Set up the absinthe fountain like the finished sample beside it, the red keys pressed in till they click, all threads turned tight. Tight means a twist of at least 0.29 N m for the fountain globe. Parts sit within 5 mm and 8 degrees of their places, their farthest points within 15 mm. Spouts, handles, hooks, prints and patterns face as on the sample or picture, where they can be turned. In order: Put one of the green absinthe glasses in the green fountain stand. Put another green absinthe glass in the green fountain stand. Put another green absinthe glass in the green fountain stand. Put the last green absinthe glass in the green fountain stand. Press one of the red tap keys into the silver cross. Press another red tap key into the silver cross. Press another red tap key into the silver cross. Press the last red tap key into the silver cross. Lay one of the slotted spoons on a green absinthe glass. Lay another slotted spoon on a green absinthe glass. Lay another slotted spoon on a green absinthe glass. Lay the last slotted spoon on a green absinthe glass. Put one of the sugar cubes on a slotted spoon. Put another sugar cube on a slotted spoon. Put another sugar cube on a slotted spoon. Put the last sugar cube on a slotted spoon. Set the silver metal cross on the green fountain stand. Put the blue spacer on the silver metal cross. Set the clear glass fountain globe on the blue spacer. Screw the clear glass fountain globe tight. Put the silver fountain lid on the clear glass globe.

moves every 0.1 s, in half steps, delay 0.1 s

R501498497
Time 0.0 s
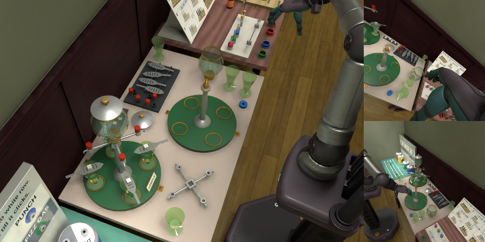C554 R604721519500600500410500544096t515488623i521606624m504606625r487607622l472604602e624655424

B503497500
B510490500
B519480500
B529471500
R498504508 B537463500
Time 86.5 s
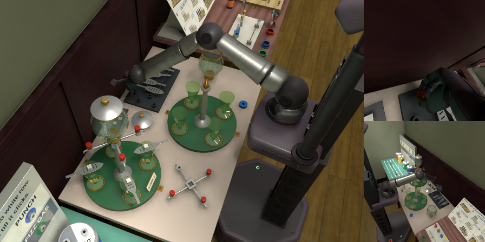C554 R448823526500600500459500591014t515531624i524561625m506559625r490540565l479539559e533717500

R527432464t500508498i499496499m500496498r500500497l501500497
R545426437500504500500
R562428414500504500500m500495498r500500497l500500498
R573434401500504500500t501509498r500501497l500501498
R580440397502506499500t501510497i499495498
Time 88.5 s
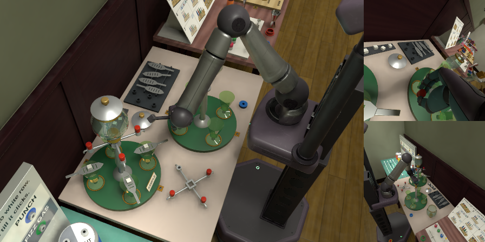C554 R502796454499600500492500600013t515531624i523560625m506559625r490543556l478542551e545677469

R525578388500542500500
R514586397500542500500
R508588418500536500500
R503582437500530500500
R503558463
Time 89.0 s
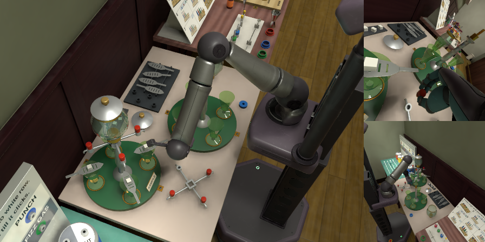C554 R506811432500600500520500598013t515531624i523560625m506559625r490543556l478542551e530693455

R503532482
hold
hold
hold
hold
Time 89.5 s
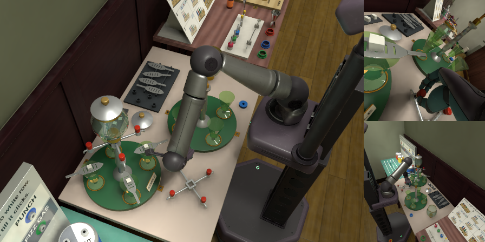C554 R506818427500600500528500596013t515531624i523560625m506559625r490543556l478542551e526700451

R504506500499500506500
R506512499501500509500
R506514499501500509500
R504514500
R503512501
R503512501
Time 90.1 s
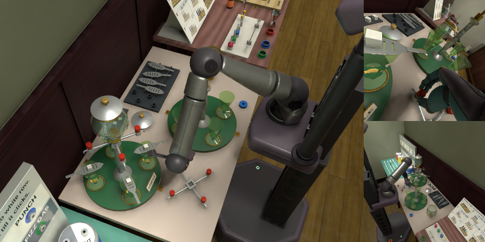C554 R507821427496600501528501596013t515531624i523560625m506559625r490543556l478542551e526701450

R503508501
hold
hold
hold
R503508501t502514496i499494498m499492496
R503516501t503523492i498489496m499488494r500500501l501500501
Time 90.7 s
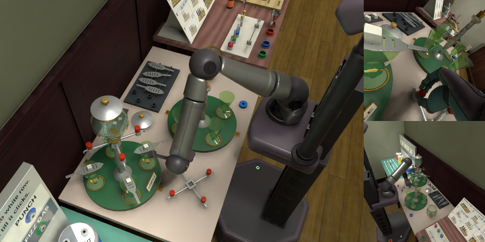C554 R507822427496600501528501596013t515531624i523560625m506559625r490543556l478542551e525702449

R503524501t503529488i498486495m499485492
R503524501
R503522501i498485495r500500499
R501522502m500486493l500500499
R501524502t503528488i497486495
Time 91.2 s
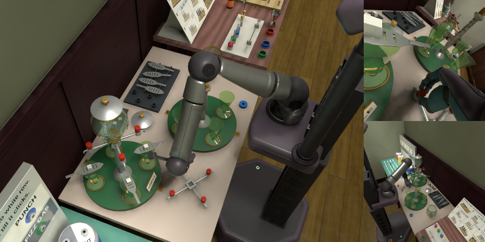C554 R507825427495600501528501596011t516533624i524560625m505558624r490543557l479542552e525704449

R501522502
R501512502
R501502502
R501490502
R501480502
R501480502
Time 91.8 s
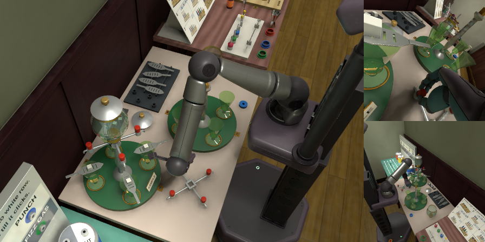C554 R507825427495600501528501596011t516533624i523560625m506558624r490543556l478542551e525704449

hold
hold
Rt501522492i498489496m499489495r500501500
Rt502523492m499488495
Rt502526490i498487495m499487494
Rt503529488i498486495m500485493
